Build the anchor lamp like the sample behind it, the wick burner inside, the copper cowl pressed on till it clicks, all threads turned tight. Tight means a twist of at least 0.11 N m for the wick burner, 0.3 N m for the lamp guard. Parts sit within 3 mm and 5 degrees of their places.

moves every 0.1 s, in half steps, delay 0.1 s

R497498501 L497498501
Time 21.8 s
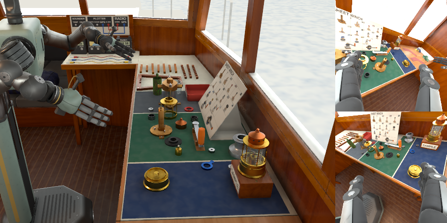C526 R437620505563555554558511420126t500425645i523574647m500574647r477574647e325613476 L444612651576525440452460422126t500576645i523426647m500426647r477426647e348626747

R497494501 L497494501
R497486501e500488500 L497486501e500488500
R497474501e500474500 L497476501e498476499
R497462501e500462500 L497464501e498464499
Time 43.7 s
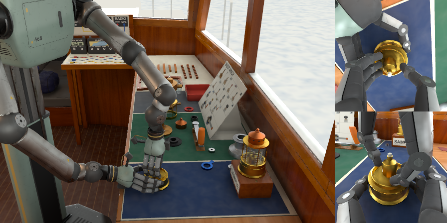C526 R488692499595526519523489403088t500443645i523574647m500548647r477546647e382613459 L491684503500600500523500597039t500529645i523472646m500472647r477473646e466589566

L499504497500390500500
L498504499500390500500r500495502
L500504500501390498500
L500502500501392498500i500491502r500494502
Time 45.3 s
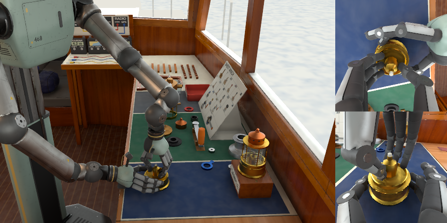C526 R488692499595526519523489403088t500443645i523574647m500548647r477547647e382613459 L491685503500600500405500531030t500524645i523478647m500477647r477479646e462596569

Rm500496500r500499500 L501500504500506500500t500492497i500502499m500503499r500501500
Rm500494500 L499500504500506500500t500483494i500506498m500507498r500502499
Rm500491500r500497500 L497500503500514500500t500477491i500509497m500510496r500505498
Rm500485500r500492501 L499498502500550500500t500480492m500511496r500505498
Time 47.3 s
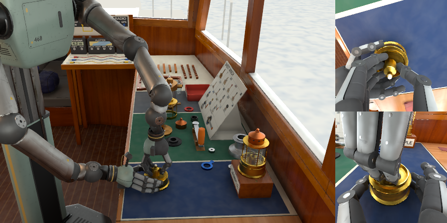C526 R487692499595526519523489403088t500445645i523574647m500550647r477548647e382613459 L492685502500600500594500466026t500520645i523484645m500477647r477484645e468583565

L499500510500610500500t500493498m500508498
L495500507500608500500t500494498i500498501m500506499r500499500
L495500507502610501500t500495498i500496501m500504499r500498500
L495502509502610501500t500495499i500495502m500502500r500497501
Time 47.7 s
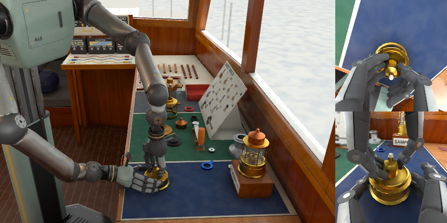C526 R487692499595526519523489403088t500445645i523574647m500550647r477548647e382613459 L492685502500600499538499408025t500523645i523486645m500480646r477484645e470578564

L497502509500610500500
L499502510500610500500t500491497i500497501m500502499r500499500
L499504510502604501500t500487496i500498501m500503499r500502499
L500502511502564501500t500488496m500502499r500502499
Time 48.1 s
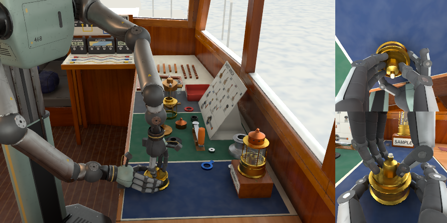C526 R487692499595526520523489403088t500444645i523574647m500550647r477548647e382613459 L491685502500600499459499409027t500525646i523484645m500480646r477482646e471573562

L500502511500524500500t500487496i500500501m500503499
Lt500487496i500501500m500505499r500501500
Lt500487496r500502500
Lt500490497m500504499r500501500
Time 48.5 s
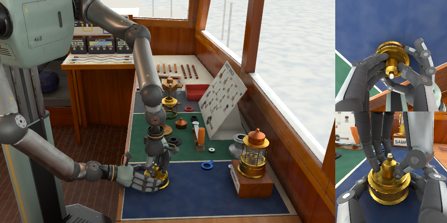C526 R487692500595526520523489403088t500443645i523574647m500548647r477546647e382614459 L491685503500600499442499419026t500523645i523485646m500479646r477484645e471571561

L502500507502496501500t500497499m500502499
L502500505502486501500t500501500i500499500m500500499r500499500
L502500505501448498500t500501500m500499500r500498500
L501500504499408497500t500501500i500498500r500497500
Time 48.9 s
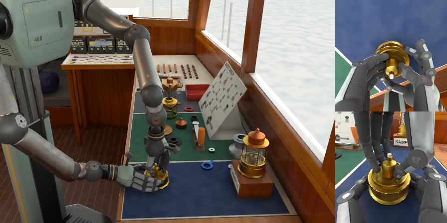C526 R487692500595526520523489403088t500443645i523574647m500548647r477546647e382614460 L491685503500600500449500414028t500524645i523485645m500479646r477485645e470571561

L499500504498386499500t500501500i500496501m500498501r500497500
L499498502500382500500t500503500i500494501m500496500r500496500
L499498502500386500500t500506499i500486501m500493500r500492500
L497500501500386500500t500505500i500483502r500492501
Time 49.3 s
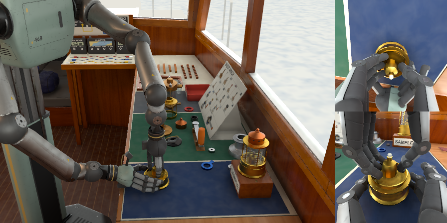C526 R487692500595526520523489403088t500443645i523574647m500548647r477546647e382613459 L492685503500600500529500404032t500526646i523484645m500476647r477481645e470576563

L497500503500388500500t500503499i500483501m500497500r500493501
L497500503500388500500t500502500i500484502
L499502504500386500500i500485502r500497501
L499502504500384500500t500502500
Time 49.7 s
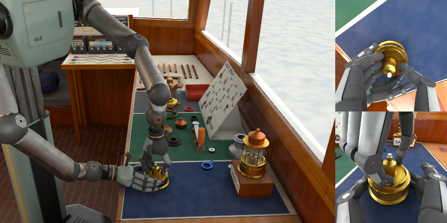C526 R487692500595526520523489403088t500443645i523574647m500548647r477546647e382613459 L492685503500600500591500459039t500528645i523474645m500472646r477474646e469581564

L497502503500388500500i500488502
L495502502498388499500t500503500r500499500
L495504502500386500500t500504501i500490503
L496504501500386500500r500498500
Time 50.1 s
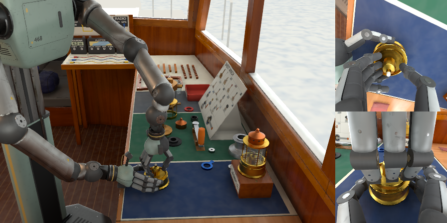C526 R487692499595526520523489403088t500443645i523574647m500548647r477546647e382613459 L492685504500600500590500543038t500528644i523470646m500472647r477473647e468585566

L494502498501386498500t500505501i500492502
L494504498501386498500i500492502
L494504498498386499500t500505501
L497504497498386499500r500497501
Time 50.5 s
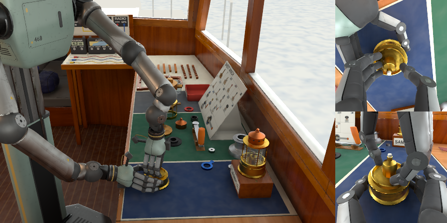C526 R487692499595526520523489403088t500443645i523574647m500548647r477546647e382613459 L492684504500600501527499596039t500529644i523471647m500472647r477474646e466589566

L499504497500386500500t500505501i500492502r500496501
L497504497500386500500i500492502
L498504499501386498500r500495502
L496504499502386501500
